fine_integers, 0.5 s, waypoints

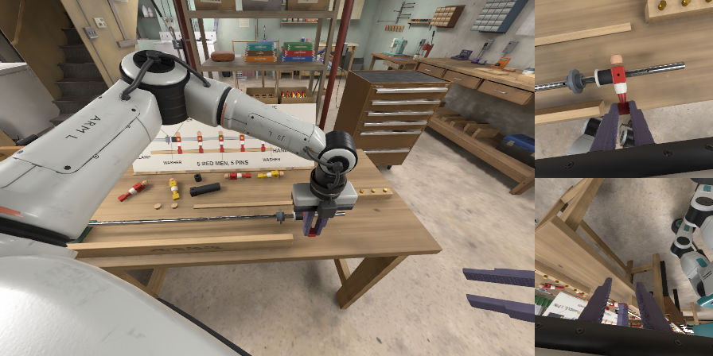R 424 -285 958, 10 70 -70, -99 14 0, 46. L 442 39 918, 3 1 -100, 46 -89 1, 21. Base. Head 25 42. Camera 146 35 1352, 67 32 -67, 42 -91 0
42443,-28500,95756,-16110,18610,6698,4550,44172,3883,91829,30498,7495,533,2086,0,0,0,4372,7314

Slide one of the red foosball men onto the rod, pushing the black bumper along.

42437,-28495,95754,-16118,18616,6682,4550,35342,20665,91841,30556,7524,451,23,12,0,0,4359,7318
